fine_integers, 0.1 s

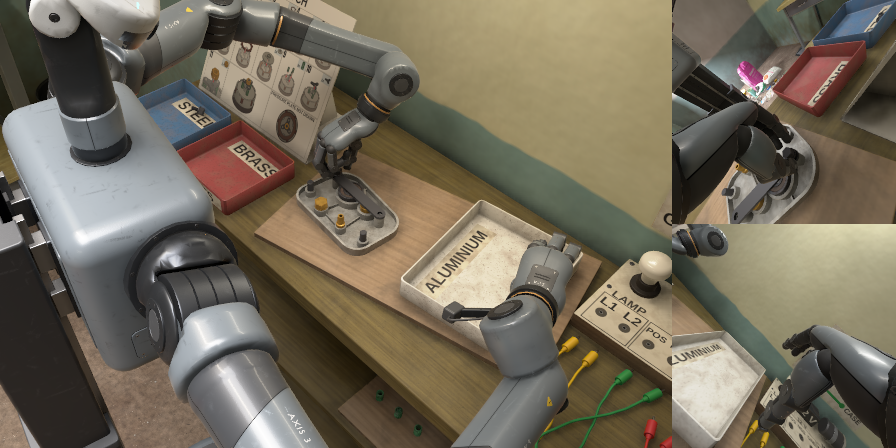R 540 -288 196, 49 19 -85, 73 45 52, 96, tips 17 -13 122, 29 106 123, 6 107 125, -18 107 121. L 510 199 73, -1 0 -100, 98 -18 -1, 24, tips 17 -26 123, 25 -67 124, 6 -67 125, -13 -41 64. Camera -60 -655 969, 39 58 -72, 84 -54 2
54028,-28812,19562,13639,23682,6025,9600,1688,-1275,12192,2906,10600,12348,560,10703,12460,-1797,10683,12107,51042,19938,7315,-24097,-20040,59,2429,1686,-2615,12347,2531,-6670,12450,560,-6718,12480,-1322,-4100,6432

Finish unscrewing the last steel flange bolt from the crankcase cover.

54012,-28815,19568,13640,23682,6023,9600,1682,-1267,12194,2905,10594,12350,560,10697,12462,-1797,10676,12109,51045,19930,7604,-25810,-17772,52,2431,1683,-2638,12347,2561,-6632,12452,560,-6743,12478,-1337,-4083,6563
